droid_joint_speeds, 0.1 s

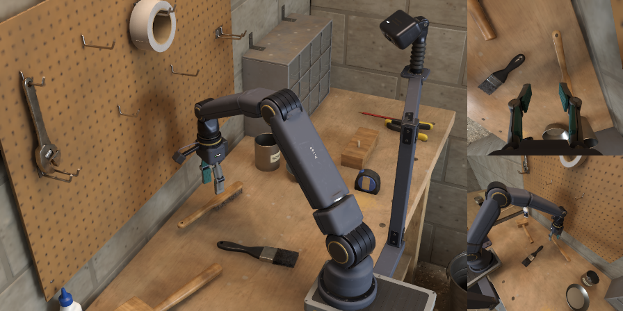R joints 19 34 -4 84 3 62 -85, 552 -179 154, -1 0 -100, 88 -48 -1, 51. Camera -180 1022 1184, 40 -73 -56, -89 -46 -4

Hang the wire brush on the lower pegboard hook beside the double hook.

[0.16, 0.58, 0.17, -0.41, -0.10, -0.19, -0.60, 0.47]
